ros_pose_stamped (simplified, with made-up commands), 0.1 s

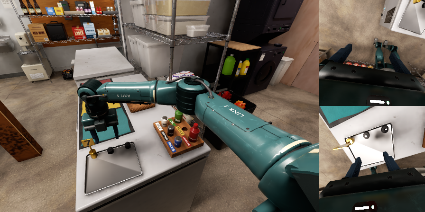R 529 4 991, 0 0 -100, -11 -99 0, 64. L 333 311 1184, 0 -1 -100, 1 -100 1, 110. Base. Head -24 36. Camera 110 -36 1407, 74 -33 -58, -41 -91 0
right_pose: {position: {x: 0.5290, y: 0.0042, z: 0.9913}, orientation: {x: 0.999, y: -0.054, z: -0.002, w: 0.001}}
right_gripper: {position: 0.0639}
left_pose: {position: {x: 0.3335, y: 0.3109, z: 1.1845}, orientation: {x: 1.000, y: 0.005, z: 0.002, w: 0.003}}
left_gripper: {position: 0.1100}
base: {forward: 0.0000, left: 0.0000, turn_left: 0.000}
head: {pan: -0.418, tilt: 0.620}

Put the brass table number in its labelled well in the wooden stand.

right_pose: {position: {x: 0.5367, y: 0.0417, z: 0.9908}, orientation: {x: 0.998, y: -0.060, z: 0.002, w: 0.002}}
left_pose: {position: {x: 0.3332, y: 0.3111, z: 1.1844}, orientation: {x: 1.000, y: 0.005, z: 0.002, w: 0.003}}
base: {forward: -0.0001, left: 0.0000, turn_left: 0.000}
